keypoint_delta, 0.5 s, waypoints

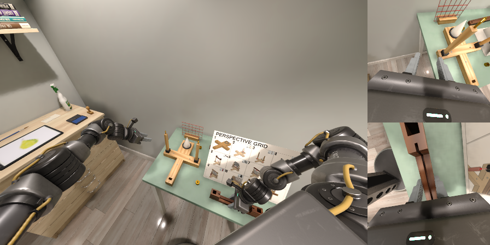R 245 725 232, -26 96 10, 38 0 92, 29. L -234 573 550, 53 70 48, 67 0 -74, 43. Base. Head -23 39. Camera 1522, 0 63 78, 100 0 0

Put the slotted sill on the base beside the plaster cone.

R500461500511500527488500473 L500500500 B500500500
